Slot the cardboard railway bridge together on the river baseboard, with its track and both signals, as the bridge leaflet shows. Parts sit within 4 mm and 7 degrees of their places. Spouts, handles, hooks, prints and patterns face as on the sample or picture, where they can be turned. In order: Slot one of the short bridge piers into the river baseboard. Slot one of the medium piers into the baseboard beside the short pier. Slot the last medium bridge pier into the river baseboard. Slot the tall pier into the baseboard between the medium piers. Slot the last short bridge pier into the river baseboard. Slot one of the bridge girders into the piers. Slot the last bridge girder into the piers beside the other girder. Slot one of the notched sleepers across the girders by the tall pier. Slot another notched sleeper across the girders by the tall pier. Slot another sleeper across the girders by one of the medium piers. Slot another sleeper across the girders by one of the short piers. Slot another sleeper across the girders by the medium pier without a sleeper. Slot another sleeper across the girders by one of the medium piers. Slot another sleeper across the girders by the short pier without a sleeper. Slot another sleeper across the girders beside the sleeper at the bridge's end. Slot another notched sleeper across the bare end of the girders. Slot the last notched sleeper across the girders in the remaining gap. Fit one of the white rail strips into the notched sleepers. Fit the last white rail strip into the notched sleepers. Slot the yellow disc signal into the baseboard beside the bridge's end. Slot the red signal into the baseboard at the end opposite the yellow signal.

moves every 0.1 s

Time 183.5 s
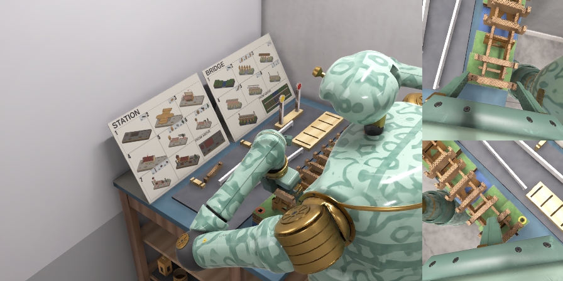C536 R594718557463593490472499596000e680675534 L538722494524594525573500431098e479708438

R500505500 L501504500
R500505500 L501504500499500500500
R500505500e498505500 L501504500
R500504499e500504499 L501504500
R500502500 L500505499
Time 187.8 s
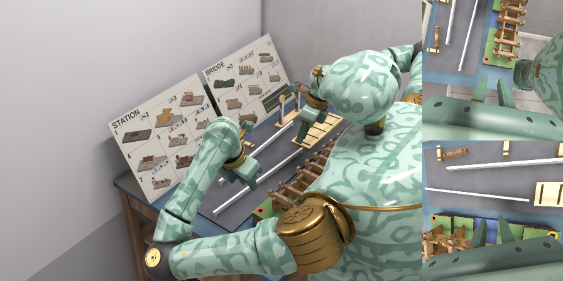C536 R556722559472596499547515587026e642658567 L514702484530591529570499428023e465695420

R476505500496517497500e468489509
R477505499496517498500 L500500500
R477504499496518498500
R477504499496518497500
R477505500496518497500
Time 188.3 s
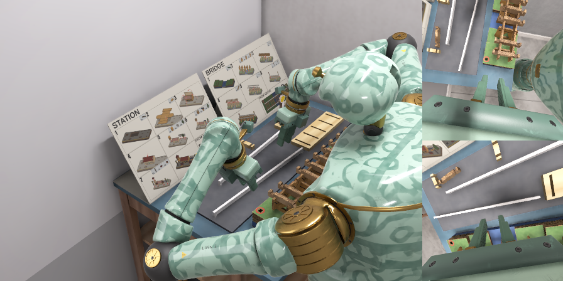C536 R543725559477597499573518566026e625654572 L514702484530591529570500428023e465695420

R476505500497518497500
R476505499497517497500
R477505499496517497500
R477505499496518497500
R477505500496518498500
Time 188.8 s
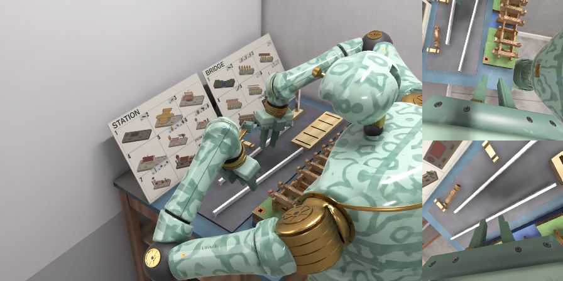C536 R530728560482598499591517537026e608652572 L514702484530591529570499428023e465695421

R476506500496517498500
R476506499496517497500
R476506499497518497500
R476506499497518497500
R475507499496517498500
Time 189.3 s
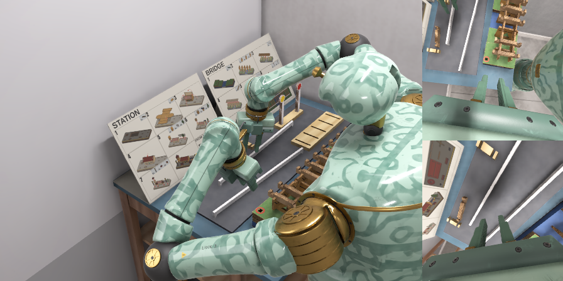C536 R517731560487599497599513504026e592653569 L514702484530591529570499428023e465695421

R474508499496517498500
R473508499496518497500
R472508499497518497500
R471510498497517497500
R470511499496517498500
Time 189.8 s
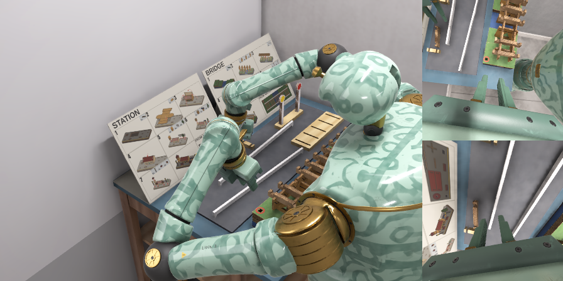C536 R502736560491599493596507471026e575657563 L514702484530591529570499428023e465695421

R469512499496517498500
R470514499497516498500
R473515499498514498500
R483515499499509499500
R492513500499505500500
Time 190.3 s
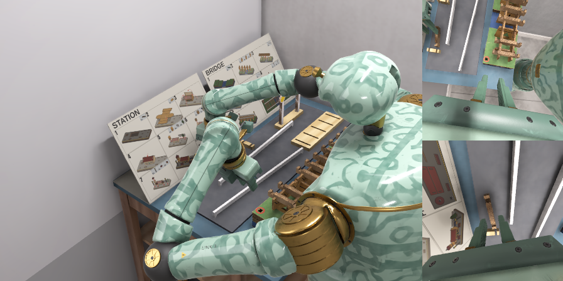C536 R488744560493599489585500447026e560667552 L514702484530591529570499428023e465695421

R498507500
R500502500
hold
hold
R501505501
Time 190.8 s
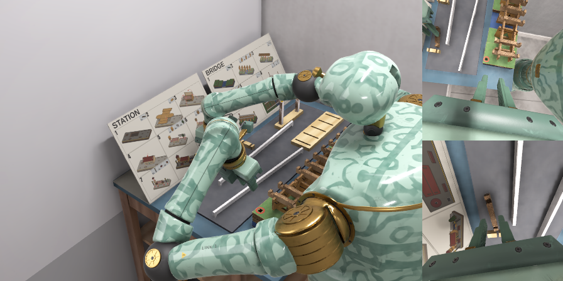C536 R488746560492599489584501446026e559669551 L514702484530591529570499428023e465696420

R501510501
R501514500
R501515500
R500512500
R500509500
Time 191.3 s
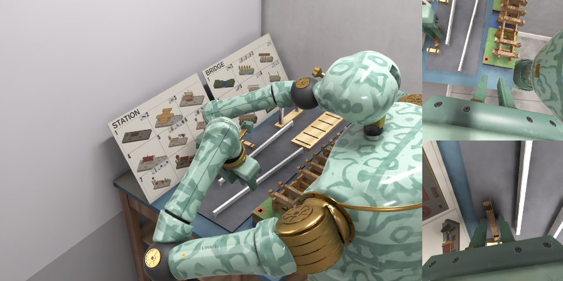C536 R488753561492599489584500446026e558674549 L514702484530591529570499428023e465696420

hold
R501501499
hold
R501499500500500500482
hold
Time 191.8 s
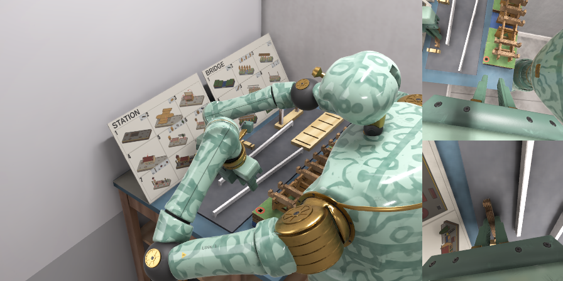C536 R488754561492599489584501446011e558675549 L514702484530591529570499428023e465696420

R500500500
hold
hold
hold
R501493499
R502486498500498500500e502486505
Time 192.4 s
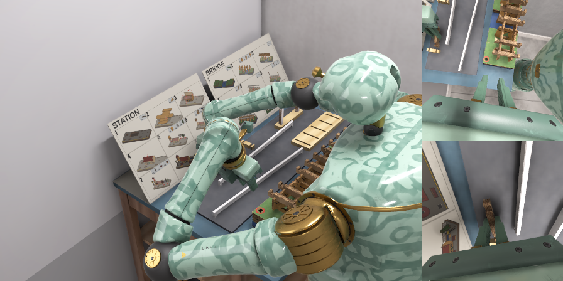C536 R488752561492599489584501446011e558674549 L514702484530591529570499428023e465696420

R508476495500494500500
R515470489500490500500
R523468484500486500500
R528469480500483499500
R529472479499482499500
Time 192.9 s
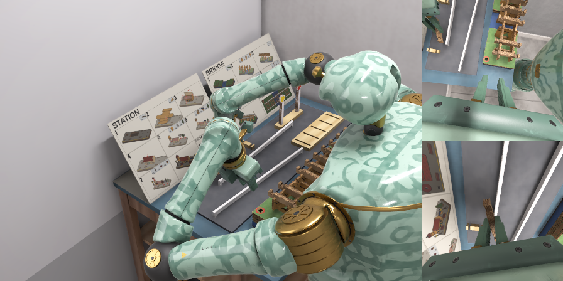C536 R498737553494599488594501467011e567660558 L514702484530591529570499428023e465696420

R529476479499482499500
R529479479500482499500
R528480479500482499500
R528482480499482499500
R528483480499482499500e516485506
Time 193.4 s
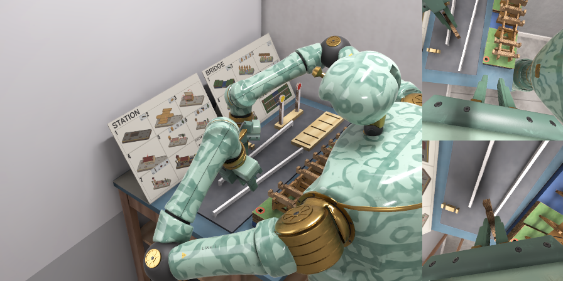C536 R512727542499599487600501499011e578650563 L514702484530591529570499428023e465696420

R527484480500482500500
R527485480500481500500
R528486480500481499500
R529486480500482499500
R529487479500482499500
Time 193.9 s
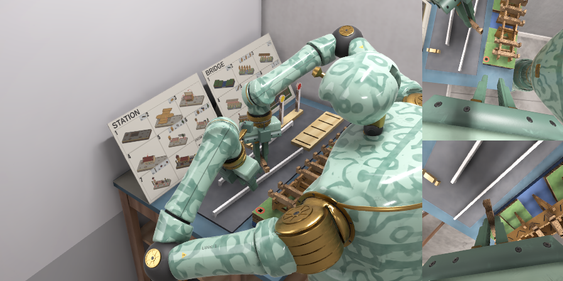C536 R526720531503599488595500531011e586644566 L514702484530591529570499428023e465696420

R530488479500482499500
R531489478499482499500
R532489477499482500500
R535492474500481500500
R537495473500482499500
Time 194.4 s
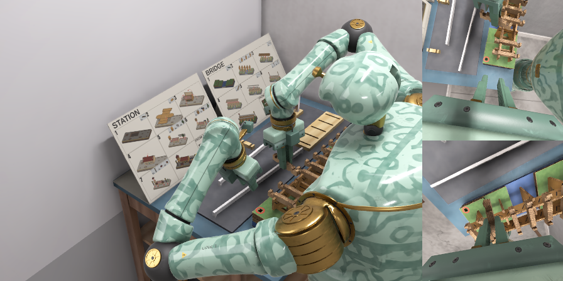C536 R542715518507599490580500560011e592640566 L514702484530591529570499428023e465696420

R534504475500484499500
R528512480499487499500
R517516488499492499500
R506514495500496500500
R501509499
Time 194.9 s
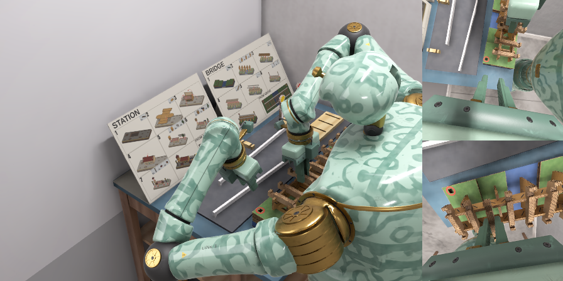C536 R552721510510599491569500573011e591643567 L514702484530591529570499428023e465696420

hold
hold
hold
R500500499
R500503499
R500505499
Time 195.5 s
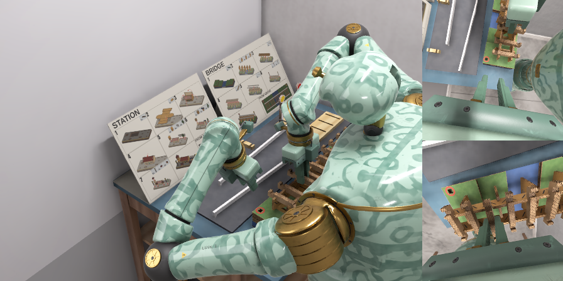C536 R552722510510599491569500573011e591644567 L514702484530591529570499428023e465696420

R500506500
R500505500
R500505500
R501505500
R501504500
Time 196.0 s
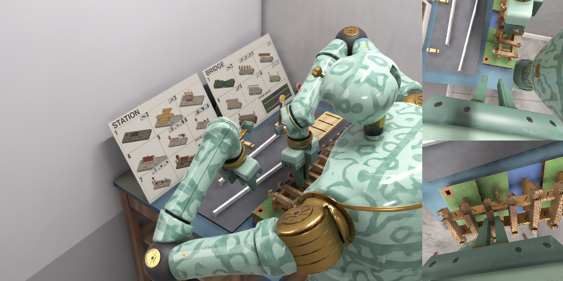C536 R551725510510599491569500573011e590646567 L514702484530591529570499428023e465696420

R502503501
R500502501
R498502500
R498501499
R499501497
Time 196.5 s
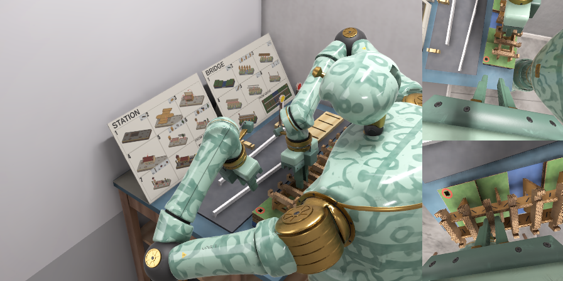C536 R551726511510599491569500573011e589647567 L514702484530591529570499428023e465696420

R501501497
R504501498
R503502499
R502504501
R501504501
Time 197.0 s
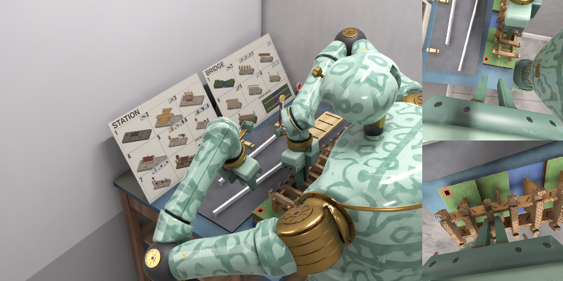C536 R551726510509599491569500573011e590647567 L514702484530591529570499428023e465696420

hold
R501504501500500500500
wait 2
R501503500
R500501500500500500511
R500500499
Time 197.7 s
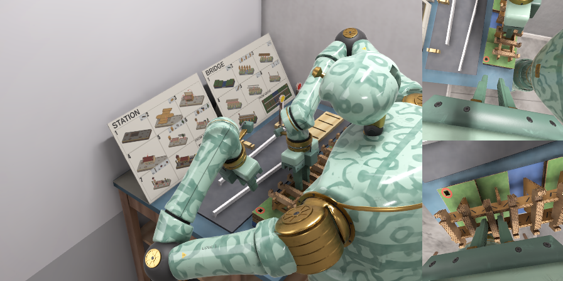C536 R551727510510599490569500573022e590647567 L514702484530591529570499428023e465696420

hold
hold
hold
hold
R500493501500498501500
R500485502500495501500
